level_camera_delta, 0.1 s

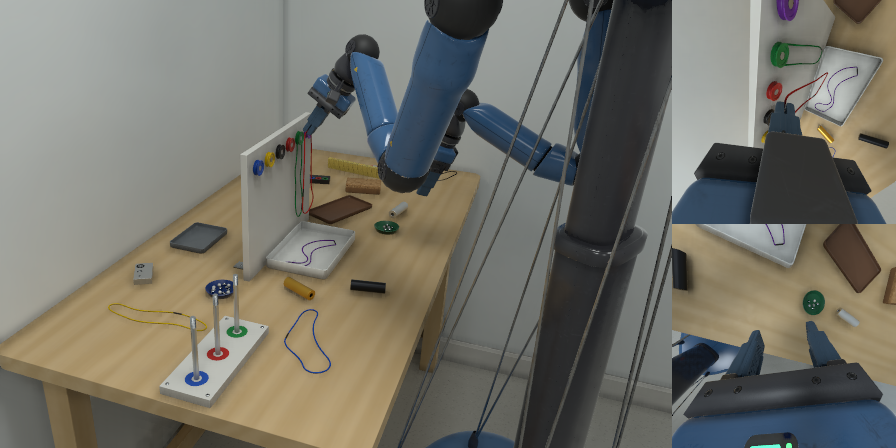R 230 563 1459, -33 93 17, -17 -24 96, 60. L -43 436 1464, -50 85 18, 80 53 -28, 2. Base. Camera 756, 2 42 91, 100 -4 0

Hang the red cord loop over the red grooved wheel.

R500500500 L484501506499500500498 B500500500
